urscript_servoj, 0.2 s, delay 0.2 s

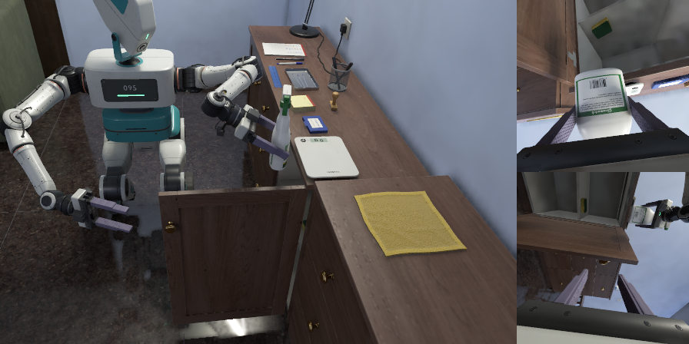R joints 88 25 -124 64 -124 -43 -50, 662 12 224, 40 92 0, 0 0 100, 70. L joints 126 42 -120 81 54 -106 97, 571 518 429, 22 87 -45, -97 25 0, 103. Torso joints 8. Camera 1595 228 1156, -76 16 -62, 15 99 7
servoj([1.5401, 0.4396, -2.1624, 1.1246, -2.1608, -0.7507, -0.8758]) # right
rq_move(115) # right
servoj([2.2073, 0.7381, -2.0971, 1.4151, 0.9410, -1.8496, 1.6980]) # left
rq_move(50) # left
set_torso([0.008])

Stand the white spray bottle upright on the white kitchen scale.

servoj([1.5416, 0.4412, -2.1619, 1.1277, -2.1604, -0.7495, -0.8771]) # right
servoj([2.2852, 0.7901, -2.1063, 1.2345, 0.9026, -1.6730, 1.4392]) # left
rq_move(58) # left
